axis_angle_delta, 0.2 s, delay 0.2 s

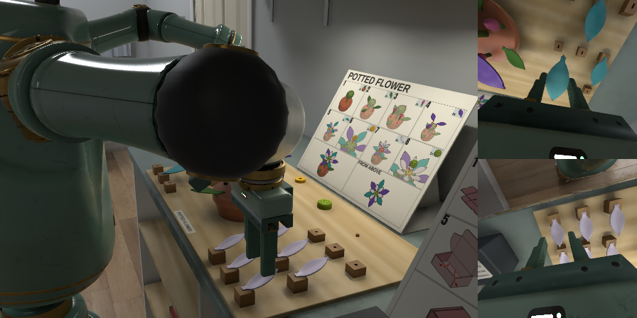R 338 -289 77, 1 0 -100, -1 100 0, 42. L 464 189 138, 2 -6 -100, -1 100 -6, 41. Base. Camera 97 -823 434, 34 88 -32, 93 -36 -1

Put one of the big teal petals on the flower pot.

right position: 0.0 0.0 0.0
left position: 2.0 -7.6 6.4; rotation: 0.14 -0.99 0.04 1.3; gripper: 3.3
base: 0.0 0.0 0.0
